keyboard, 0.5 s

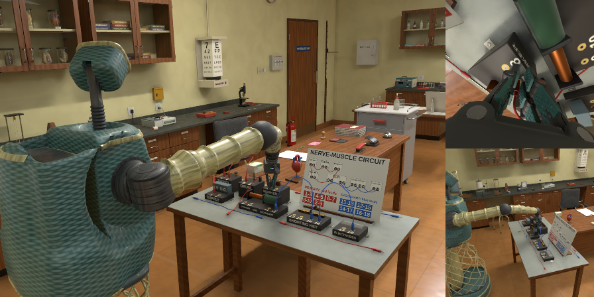R 232 704 2001, 0 96 29, -100 0 1, 12. Base. Camera 817, -1 24 97, 100 4 0

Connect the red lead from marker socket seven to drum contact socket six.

> r4 s2 z10
